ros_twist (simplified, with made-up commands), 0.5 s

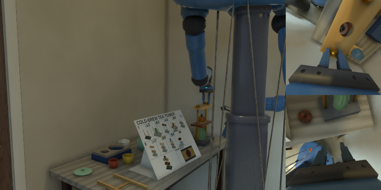R 347 -21 115, 37 26 -89, 80 -58 16, 44. L 604 68 272, -1 0 -100, 19 98 0, 25. Base. Camera -1254 347 531, 99 9 -11, 9 -100 0

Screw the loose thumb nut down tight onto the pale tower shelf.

right_twist: {linear: {x: 0.000, y: 0.000, z: 0.000}, angular: {x: 0.00, y: 0.00, z: 0.00}}
right_gripper: {position: 0.044}
left_twist: {linear: {x: 0.000, y: -0.001, z: 0.001}, angular: {x: -0.01, y: -0.01, z: -1.57}}
left_gripper: {position: 0.014}
cmd_vel: {linear: {x: 0.000, y: 0.000}, angular: {z: 0.000}}
